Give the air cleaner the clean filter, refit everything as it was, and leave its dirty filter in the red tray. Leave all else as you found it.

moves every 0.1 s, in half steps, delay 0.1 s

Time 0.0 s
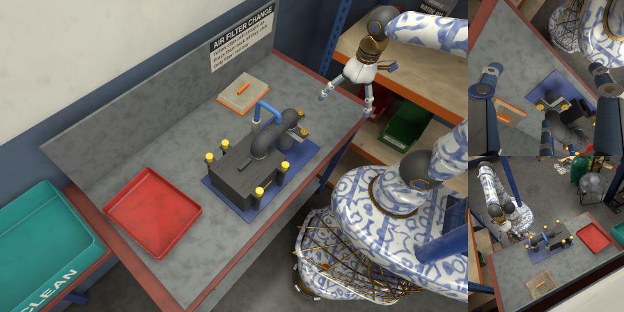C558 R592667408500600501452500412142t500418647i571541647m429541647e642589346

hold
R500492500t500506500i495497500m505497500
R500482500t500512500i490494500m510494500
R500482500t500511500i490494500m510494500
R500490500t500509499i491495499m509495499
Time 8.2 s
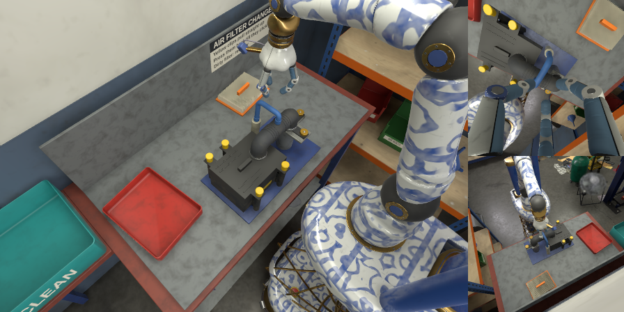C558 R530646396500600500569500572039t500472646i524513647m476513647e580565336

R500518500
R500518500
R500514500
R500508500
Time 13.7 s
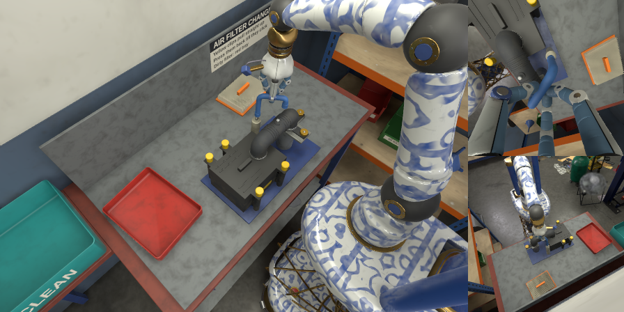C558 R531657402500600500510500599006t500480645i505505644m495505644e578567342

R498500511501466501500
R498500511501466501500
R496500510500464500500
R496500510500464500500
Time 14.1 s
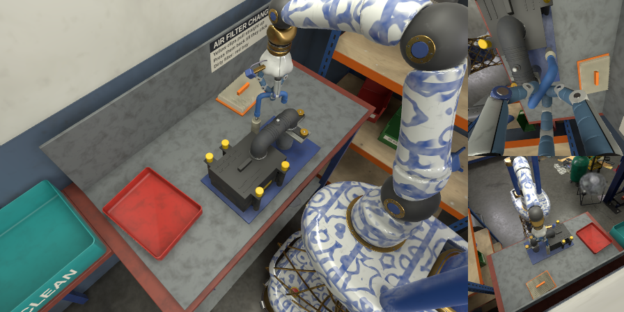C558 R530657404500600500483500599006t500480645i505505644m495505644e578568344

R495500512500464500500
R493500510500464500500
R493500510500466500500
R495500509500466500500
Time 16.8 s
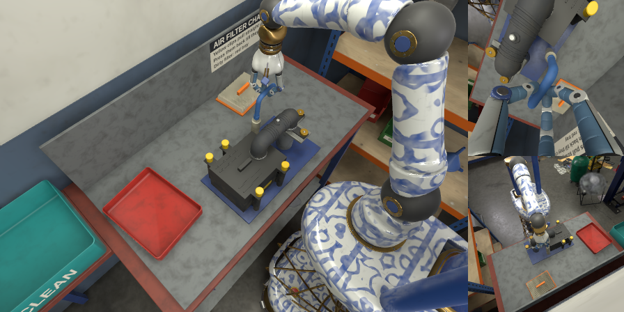C558 R526662410499600500423499564006t500480645i505505644m495505644e576572352

hold
hold
R497506497
R497500497t500533479i467478464m534478463
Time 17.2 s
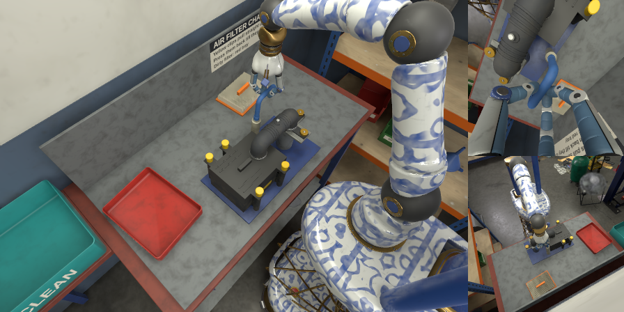C558 R526663410499600500423499564006t500480645i505505644m495505644e576572352

Rt500525486i476484477m525484476
Rt500509496i498496495m503496495
Rt500496501i515507502m485507502
Rt500494502i518508503m482508503
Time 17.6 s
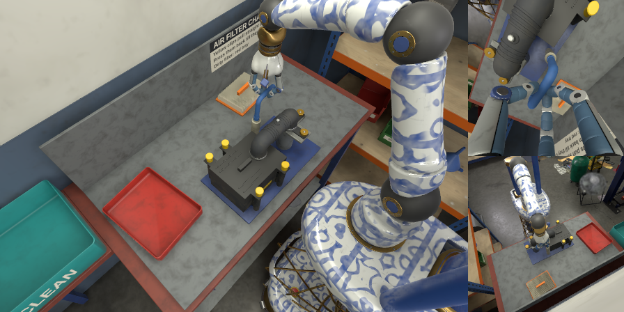C558 R525662409499600500423499564009t500479645i506506643m494506644e576572352

Rt500494502i519508504m480508504
Rt500496501i511505502m489505502
Rt500499499i503501500m497501500
R500496500
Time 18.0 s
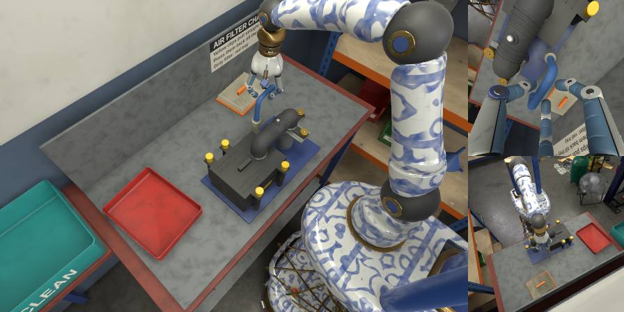C558 R525663409499600500423499564039t500473647i524514647m476514647e576572352

R500480500t500501500m502499500
R504460498
R517446491501502501500
R533448482i499500500
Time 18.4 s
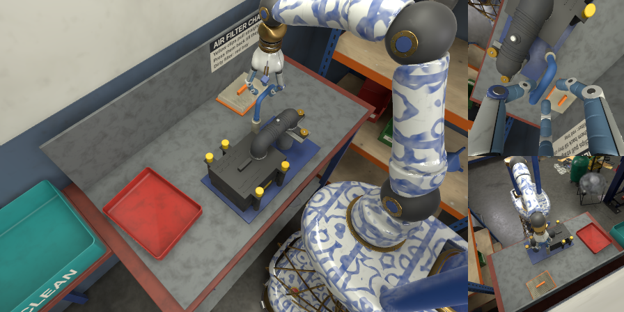C558 R526657409499600500423499564037t500474647i523513646m477513647e578570348

R557480468502502504500
R576518459502504504500
R586534454502504504500
R585540453502502504500
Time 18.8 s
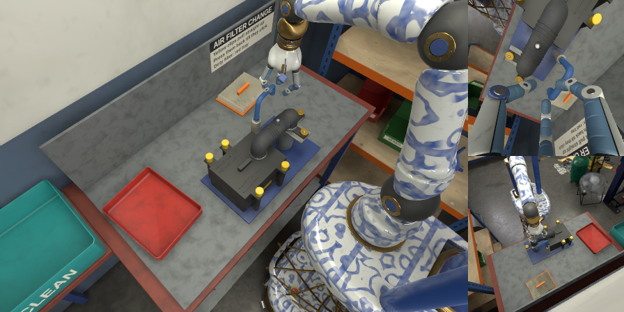C558 R540655402496600502425496566036t500474647i523513646m478513647e587564336

R585544453501502501500
R578550458501502501500
R556566470500502503500
R533580482500502503500
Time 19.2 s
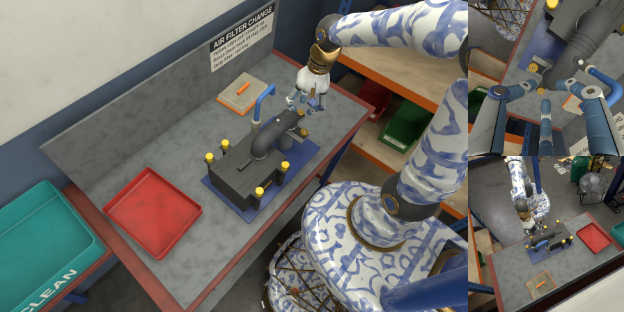C558 R557666392493600504426492567036t500474647i522513646m478513647e592561328

R514570494501502501500
R504548498
R501524499
R500508500
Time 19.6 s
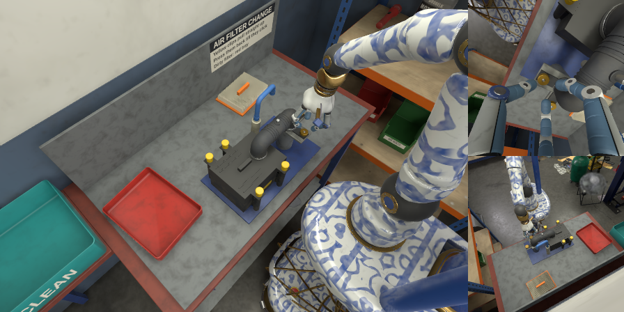C558 R560679391492600505427491568036t500474647i522513646m478513647e591563334

hold
hold
R500500500
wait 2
R501520501501502501500
R503538503503502500500
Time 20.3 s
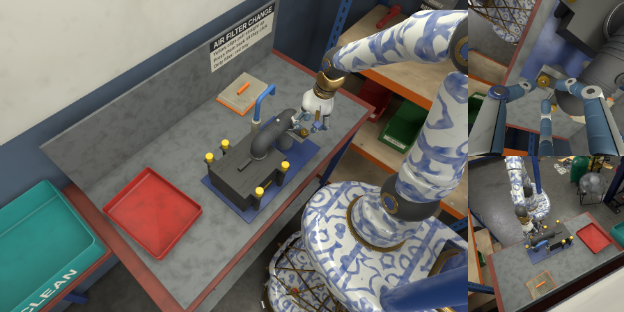C558 R560680391492600505427491568036t500474647i522513646m478513647e590563335

R503544503
R500538500
R500522500
hold
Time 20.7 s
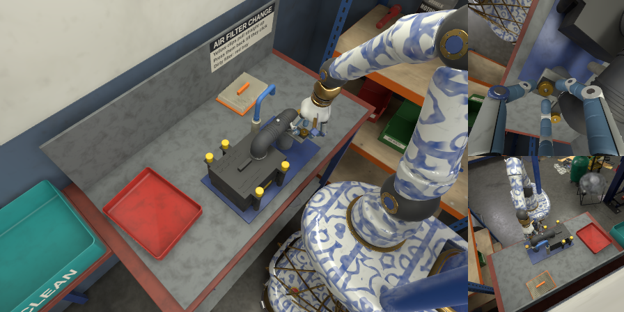C558 R560689391492600506428490568036t500474647i522513646m478513647e588565340

R501500499
Rt500503500i498499501m503498500
Rt500506500i496498501m505497500
Ri496497500
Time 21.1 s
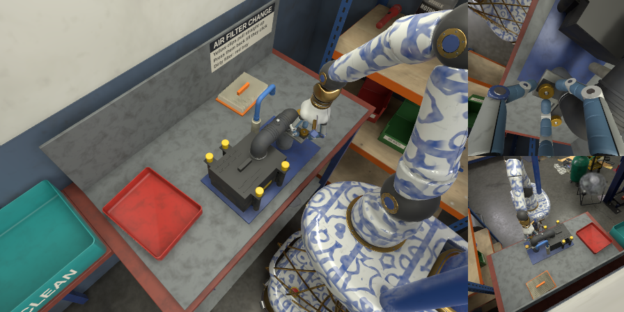C558 R561689391492600506428490568033t500476647i522513647m479512647e588565340

Rt500506500i495497500m505497500
Rt500506500i495497500m505497500
Rt500503500i495497500m505497500
Rt500500499i495497499m501499499
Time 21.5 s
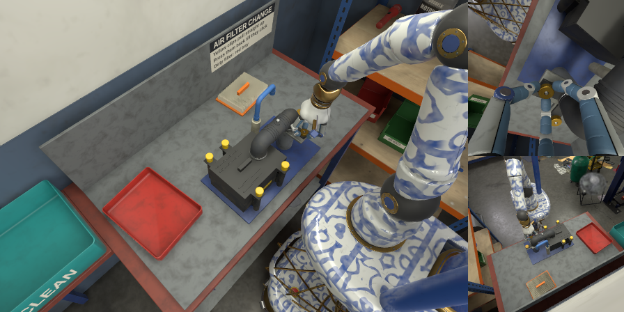C558 R561689391492600506428490568022t500481648i517510647m483510648e589565340

Rt500508496i491495495m509495495
Rt500520490i478488486m523487485
Rt500524488i474485482m528484482
R500500500500498500500m527485482
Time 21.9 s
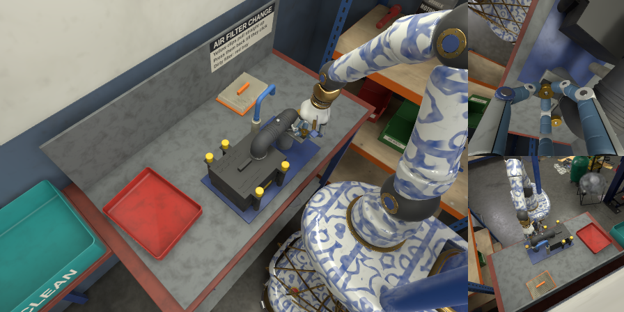C558 R561689391492600506428490568018t500483646i515509647m485509647e588565340

R499498501500490500500
R499498501500484500500
R499498501500480500500t500522488i473484481m528485481
R499498501500480500500t500525485i471482477m531484477
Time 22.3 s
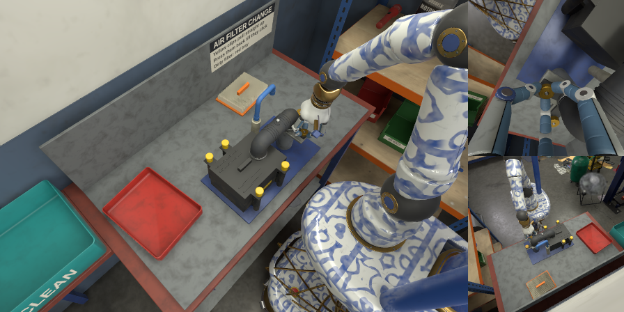C558 R561689391492600505421491560018t500483646i515510647m484507646e589565341

Rt500528483i468480474m534483474
R500498500500496500500t500529482i467479472m536483472
Ri468478472m536484472
hold
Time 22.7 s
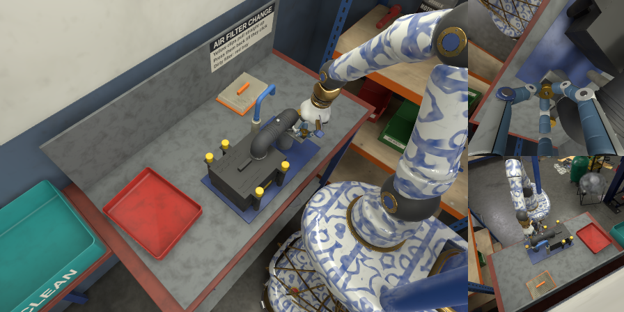C558 R561689391492600504418491556017t500484646i514510646m484506646e589565341

R499498501501498501500
R499498501501490501500
R499498501500484500500
R499498501500488500500i468477472m536486472
hold
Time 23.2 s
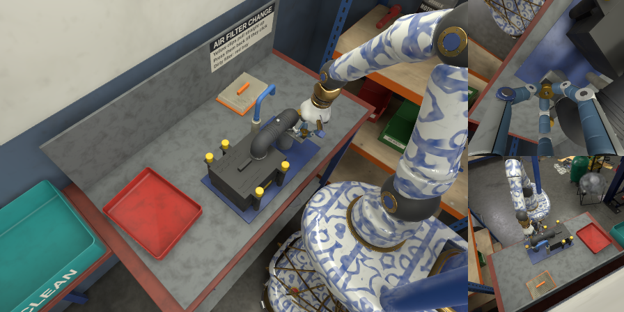C558 R561689391492600504414491550017t500484646i514511646m484505646e589565342

hold
R500498500499488501500t500531479i465474466m540485467e510502504
R500498500499480501500t500534476i463472462m542484463
R499498501500486500500i463471461m543485462
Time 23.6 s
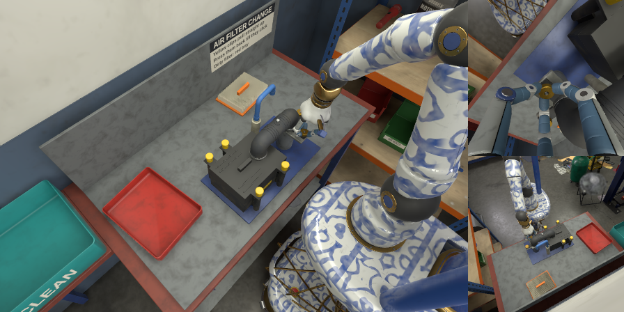C558 R561690391491600503411491545017t500485646i513511646m484505646e591565342

R497498500i464470460m544485462
Rm544486462
Ri464469460
R497498500501498501500
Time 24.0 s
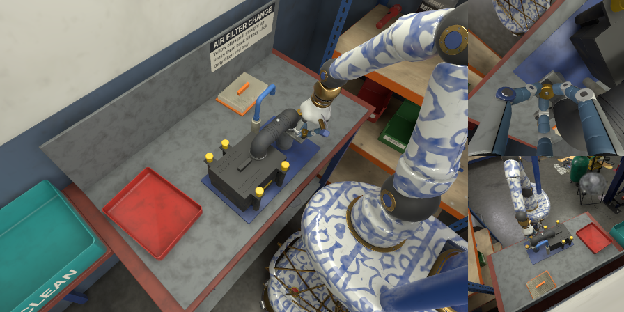C558 R561690391491600503409491541017t500485646i513512646m484504646e591566343

R497498500501490501500m545487462
R499498501500482500500
R499498501500486500500i465468459m545488462
hold
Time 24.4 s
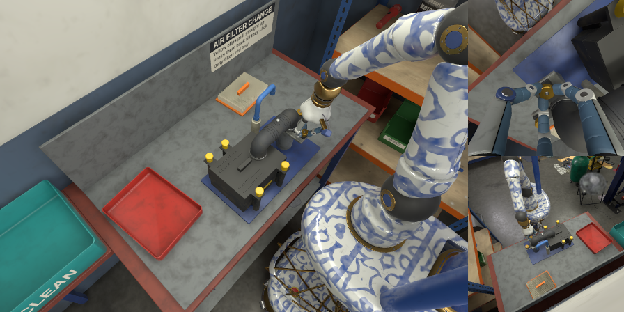C558 R561690391491600502406491534017t500485646i513512646m484504645e591566343

Rt499533477i465466459m545490463
hold
R499498499500496500500
R499498499500488500500t499533477i466466459m546491463
